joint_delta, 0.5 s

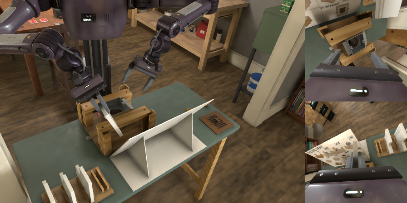R joints 64 38 -62 103 -63 -24 130, 573 -27 301, 46 45 -76, 21 -89 -40, 11. L joints 99 67 -108 128 -55 11 -30, 374 126 265, 0 -48 -88, -5 -88 48, 97. Torso joints 849. Base. Camera 1190 -80 846, -73 27 -62, 28 96 8

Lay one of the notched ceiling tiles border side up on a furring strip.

R196639511718889504485489 L471470497491535472543500 B500500500
